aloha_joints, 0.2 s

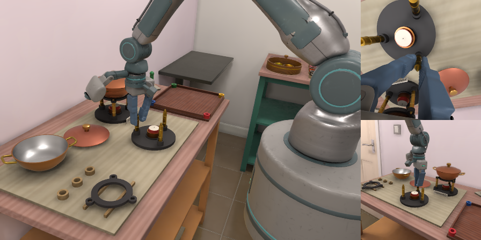R joints -4 46 100 0 34 25, 595 41 77, 0 0 -100, 35 94 0, 13. Torso joints 252. Camera 11 726 550, 45 -77 -46, -84 -54 8
[-0.073, 0.801, 1.737, -0.001, 0.601, 0.429, 0.14, 0.252]

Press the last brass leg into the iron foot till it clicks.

[-0.070, 0.793, 1.744, 0.004, 0.601, 0.422, 0.00, 0.251]
